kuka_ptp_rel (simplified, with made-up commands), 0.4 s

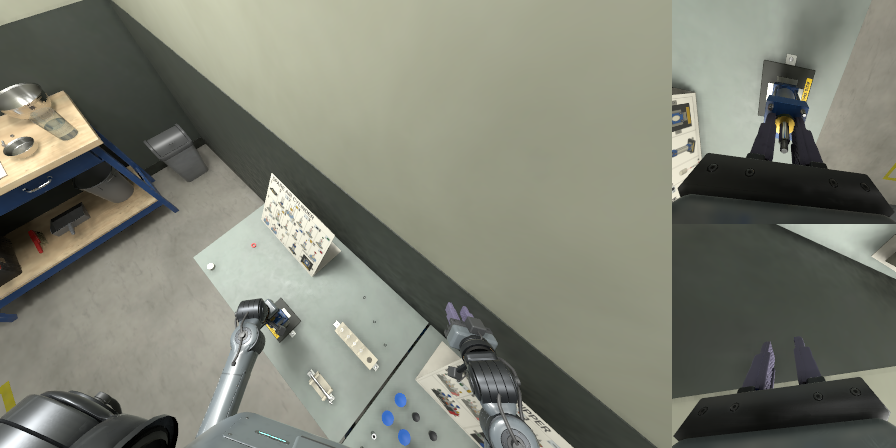R joints -38 12 11 136 -20 -51 26, 363 -300 395, 71 0 -71, 0 100 -1, 30. L joints -33 -9 7 107 12 -73 38, 211 267 163, 0 0 -100, -87 50 0, 25. Torso joints 780. Base. Head 15 64. Camera 220 16 1072, 42 11 -90, 26 -97 0

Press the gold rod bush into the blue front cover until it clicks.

L: PTP_REL {A1 -0.01, A2 -0.06, A3 0.07, A4 0.00, A5 -0.08, A6 0.04, A7 -0.05}
L: GRIP(35.8)
